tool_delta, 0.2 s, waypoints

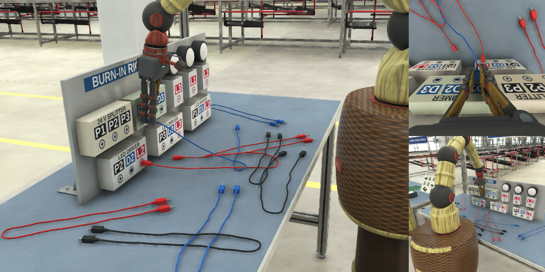R -168 385 1227, -16 99 7, -37 0 -93, 14. Camera 558, -1 35 94, 100 4 0

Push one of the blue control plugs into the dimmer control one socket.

R500500500500500500516
